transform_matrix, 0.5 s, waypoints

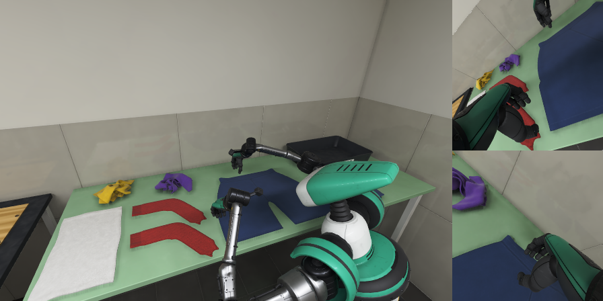R 720 -102 128, -1 0 -100, 93 -36 -1, 41, tips 15 21 124, 21 76 125, 4 78 125, -12 79 122, -28 81 109. L 503 226 126, 0 1 -100, -94 33 0, 47, tips 15 -16 124, 21 -78 126, 4 -78 125, -12 -79 122, -27 -81 109. Base. Camera 62 715 774, 60 -66 -45, -74 -68 1
right matrix: 0.362 0.932 -0.009 0.720 0.932 -0.362 0.002 -0.102 -0.002 -0.009 -1.000 0.128; gripper: 0.041; thumb: 0.015 0.021 0.124; index: 0.021 0.076 0.125; middle: 0.004 0.078 0.125; ring: -0.012 0.079 0.122; little: -0.028 0.081 0.109
left matrix: -0.328 -0.945 0.001 0.503 -0.945 0.328 0.008 0.226 -0.008 0.001 -1.000 0.126; gripper: 0.047; thumb: 0.015 -0.016 0.124; index: 0.021 -0.078 0.126; middle: 0.004 -0.078 0.125; ring: -0.012 -0.079 0.122; little: -0.027 -0.081 0.109
base: 0.000 0.000 0.000

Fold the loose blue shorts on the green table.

right matrix: 0.453 0.892 0.003 0.798 0.892 -0.453 0.004 -0.080 0.005 0.001 -1.000 0.071; gripper: 0.048; thumb: 0.015 0.016 0.124; index: 0.021 0.079 0.125; ring: -0.012 0.080 0.122
left matrix: -0.444 -0.896 0.007 0.505 -0.896 0.444 0.004 0.208 -0.006 -0.004 -1.000 0.070; gripper: 0.048; thumb: 0.015 -0.015 0.125
